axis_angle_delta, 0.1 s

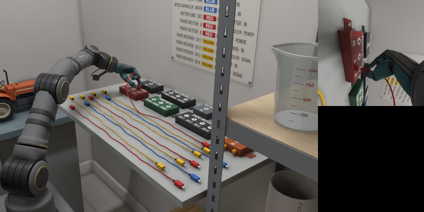R 585 220 54, 24 -69 -69, 97 22 13, 1, tips 13 29 104, 13 49 105, 6 38 53. Base. Camera -134 -864 511, 56 73 -39, 80 -61 0

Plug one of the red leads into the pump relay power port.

position: 0.0 0.0 -0.2; rotation: -0.28 0.94 0.20 0.2; gripper: 0.0; thumb: 0.3 2.0 -0.8; index: 0.4 -2.0 -0.9; middle: 0.0 0.0 0.1
base: 0.0 0.0 0.0
